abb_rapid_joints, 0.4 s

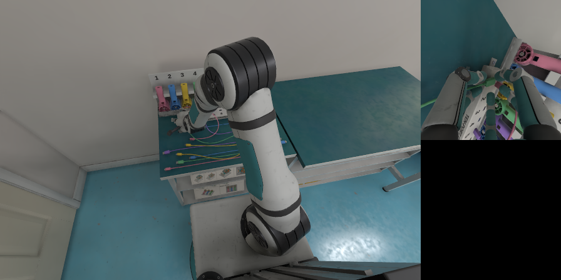R joints -22 31 123 9 -22 37, 634 214 50, 70 22 -68, 68 -49 54, 36, tips 0 -26 147, 24 -8 146, 15 21 147, -15 21 147, -25 -8 147. Torso joints 622. Base. Head -10 56. Camera 12 176 756, 55 -10 -83, -17 -99 0
MoveAbsJ [-21.8,31.4,123.0,9.2,-21.8,36.7], vmax, fine, tool0;
g_MoveTo 35.7;
Set_thumb [0.0,-26.2,146.6];
Set_index [24.1,-8.0,146.1];
Set_middle [14.9,20.9,146.9];
Set_ring [-15.2,20.6,146.7];
Set_little [-24.6,-7.9,146.5];
Set_torso [621.8];
Set_base [0.0,0.0,0.0];
Set_head [-9.8,55.8];

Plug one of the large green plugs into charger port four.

MoveAbsJ [-22.2,34.7,123.3,9.5,-28.3,31.8], vmax, fine, tool0;
g_MoveTo 35.9;
Set_index [24.4,-8.2,146.1];
Set_middle [15.4,20.9,147.3];
Set_ring [-15.2,21.0,147.2];
Set_little [-25.5,-8.2,147.1];
Set_base [0.0,0.2,0.0];
